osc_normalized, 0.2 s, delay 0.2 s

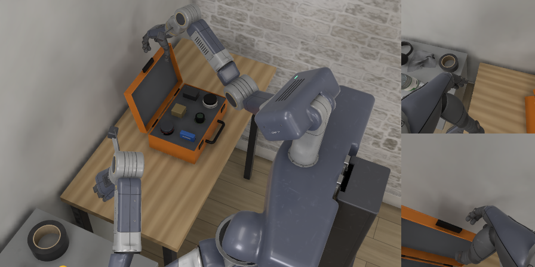R 674 -453 1117, 4 5 -100, 98 -18 3, 71, tips 15 4 125, 24 90 126, 7 89 125, -10 41 66, -21 39 60. L 498 81 1139, -3 -59 -81, -76 -52 40, 96, tips 15 12 123, 21 -106 124, 4 -106 125, -13 -107 122, -28 -104 102. Base. Camera -43 728 2324, 27 -58 -77, -90 -43 1

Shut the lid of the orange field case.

[0.018, 0.038, -0.033, -0.033, 0.001, 0.085, -0.48, 0.000, 0.000, 0.000, 0.000, 0.000, 0.000, 0.000, 0.000, 0.000, 0.000, 0.000, 0.000, 0.000, 0.000, 0.000, 0.000, 0.000, 0.000, 0.000, 0.000, 0.000, -1.00, 0.000, 0.000, 0.000, 0.000, 0.000, 0.000, 0.000, 0.000, 0.000, 0.000, 0.000, 0.000, 0.000, 0.000, 0.000, 0.000, 0.000, 0.000]
